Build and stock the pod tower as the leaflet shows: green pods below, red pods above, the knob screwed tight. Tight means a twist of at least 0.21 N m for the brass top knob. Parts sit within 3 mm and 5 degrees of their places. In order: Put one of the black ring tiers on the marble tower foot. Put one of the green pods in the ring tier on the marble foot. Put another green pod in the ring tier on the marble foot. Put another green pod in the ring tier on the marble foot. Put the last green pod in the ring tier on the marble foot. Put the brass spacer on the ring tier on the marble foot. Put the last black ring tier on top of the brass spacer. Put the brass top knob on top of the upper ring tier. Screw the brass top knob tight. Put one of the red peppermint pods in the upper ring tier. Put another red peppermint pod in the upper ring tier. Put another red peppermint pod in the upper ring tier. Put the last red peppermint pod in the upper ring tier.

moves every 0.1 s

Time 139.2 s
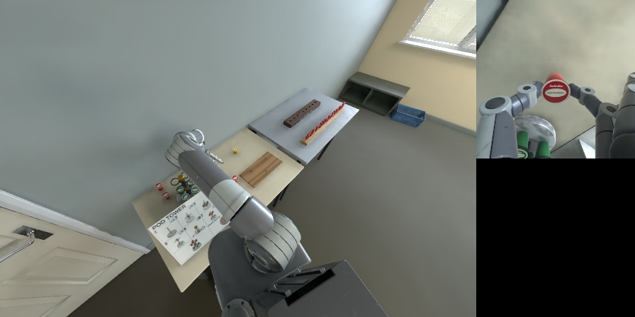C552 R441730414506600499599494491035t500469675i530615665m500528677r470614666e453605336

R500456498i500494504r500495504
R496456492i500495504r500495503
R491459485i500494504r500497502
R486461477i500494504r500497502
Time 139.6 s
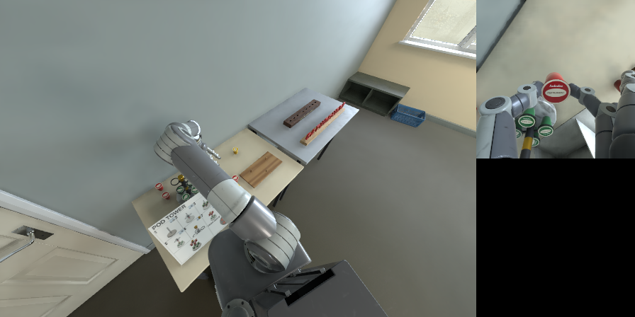C552 R439711409505600500599495491035t500470675i530608670m500528677r470609669e452590330

R482462470i500497502r500495503
R480464465i500498501r500497502e489471464
R479466463e490474463
R477470462r500498501e494476465
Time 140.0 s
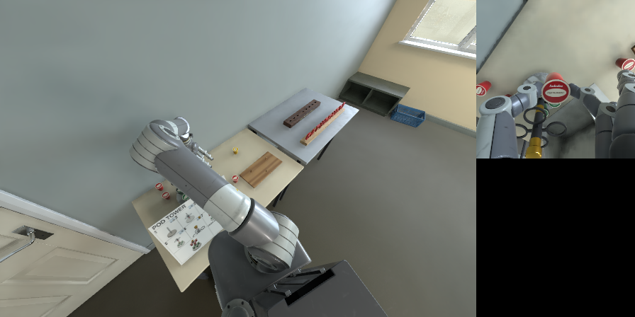C552 R430695394505600500599495491035t500470675i530604672m500528677r470606672e449576315

R477473462i500498501r500499500e496478466
R478479463e496482469
R479487466i500497501r500498501
R485500476i500497501r500495502
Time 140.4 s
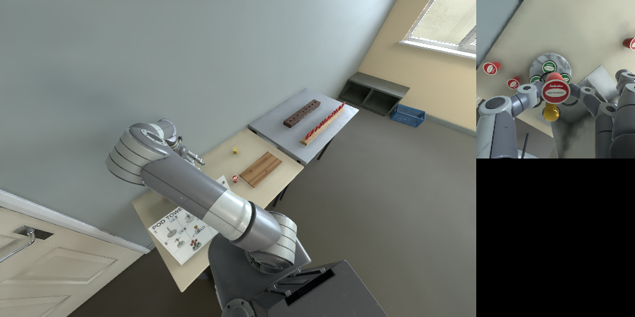C552 R421688379506600500599494491035t500470675i530601674m500528677r470603673e447567302

R492508486i500497501
R497508494i500496502r500496502
Ri500495502r500495502
hold
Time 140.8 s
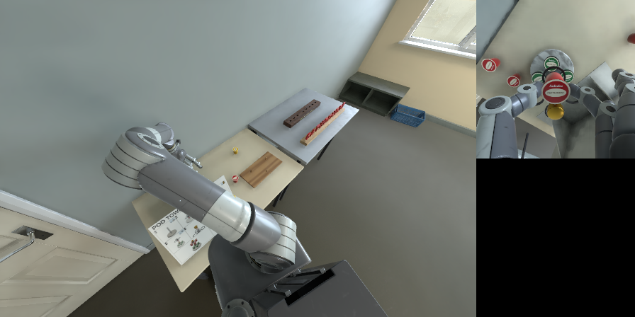C552 R419690376506600499599494491035t500470675i530596676m500528677r470597675e446568299

hold
R499509500
R499517500
R500520500
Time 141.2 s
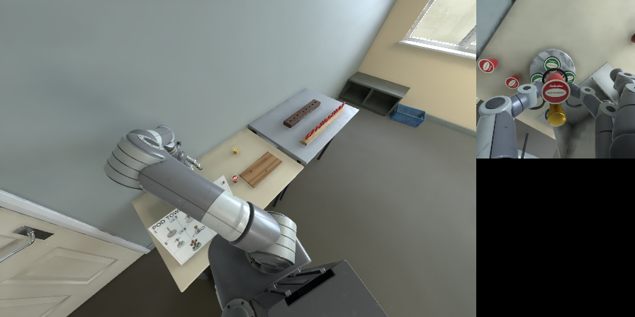C552 R419695376506600499599494491035t500470675i530595676m500528677r470595676e445570300

R500517500
R500509500
hold
hold
hold
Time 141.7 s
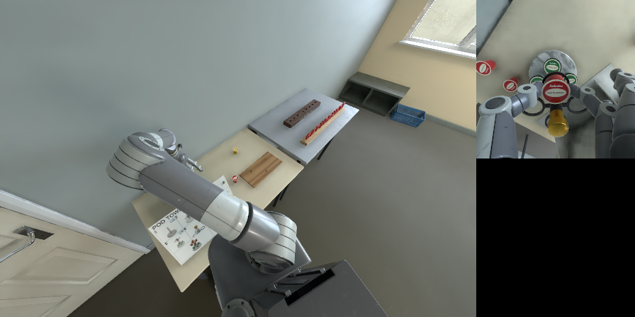C552 R419699376506600499599494491036t500469675i530595676m500528678r470595676e444573301

R500500500t500507498m500489497
Rt500502499m500496499
Rt500499500m500501500
Rt500498500m500502500
R500501500t500497500m500503500
Rt500496500m500504500
R500501500t500493500i500514493m500507500r500514493
R500501500t500494500i500520489r500520489
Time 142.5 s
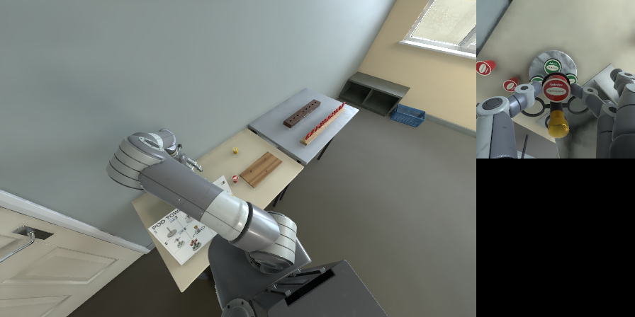C552 R419699376506600499599494491046t500464676i530598675m500534678r470598675e444573301

Ri500522486m500504500r500520488
Ri500515489r500515489
Ri500510492r500511491
Ri500506495
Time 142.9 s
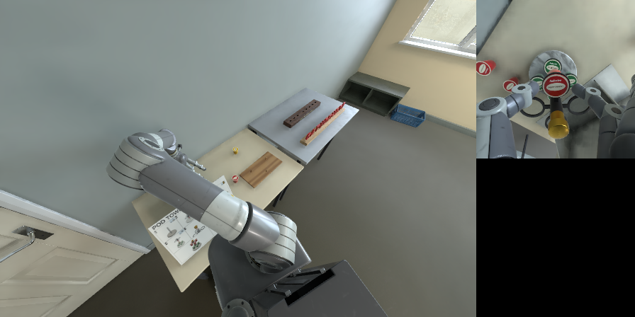C552 R419699376506600499599494491054t500460676i530621660m500537678r470620661e444573301

R500499500501500500500t500495500i500504497m500505500r500504496
R495494504503496500500t500489500m500511500r500502498
R488491508506491500500i500501499
R478495514510486500500
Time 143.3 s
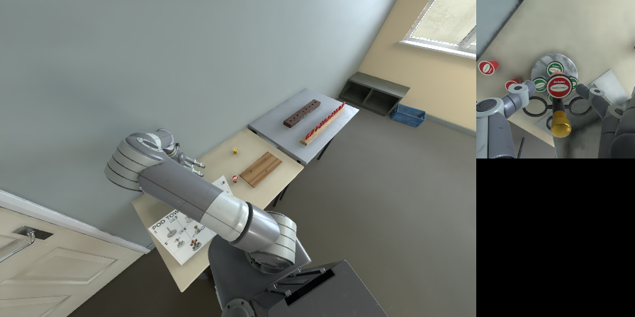C552 R416697378506600504600494497070t500453676i530624657m500546678r470624657e443573300

R469504518512483500500r500501500
R464512519514481501500
R462517517515479503500
R461520510515478505500
